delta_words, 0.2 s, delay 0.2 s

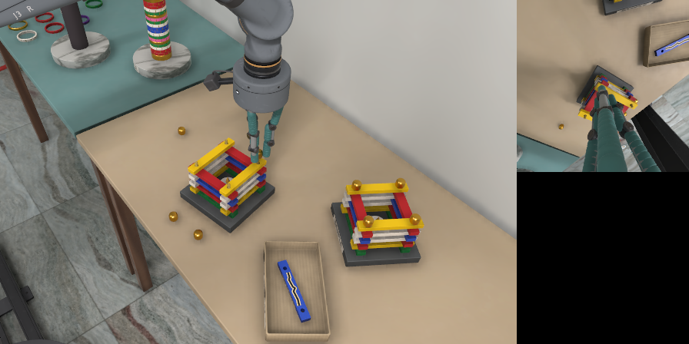R 23 627 646, 0 100 0, 57 0 -82, 17. Camera 760, 3 73 68, 100 -4 0

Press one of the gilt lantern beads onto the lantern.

R right 1 down 6 close 8
